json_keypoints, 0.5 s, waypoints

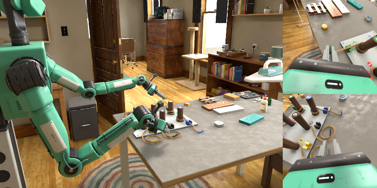R 645 -217 876, 70 33 -64, 43 -90 0, 22. L 875 244 874, 69 -41 -60, -51 -86 0, 6. Base. Camera 145 -1182 1420, 35 89 -31, 93 -37 -3
{"right": {"points": [561.0, -256.6, 952.1, 635.6, -198.2, 875.6, 653.6, -236.1, 875.6]}, "left": {"points": [792.8, 293.3, 946.4, 868.8, 233.2, 874.3, 882.0, 255.4, 874.4]}, "base": [0.0, 0.0, 0.000]}

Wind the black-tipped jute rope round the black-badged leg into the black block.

{"right": {"points": [561.0, -256.6, 952.1, 635.7, -198.3, 875.5, 653.6, -236.1, 875.6]}, "left": {"points": [791.3, 300.6, 892.7, 868.8, 243.6, 820.2, 879.0, 260.9, 820.4]}, "base": [-0.7, 0.1, 0.000]}
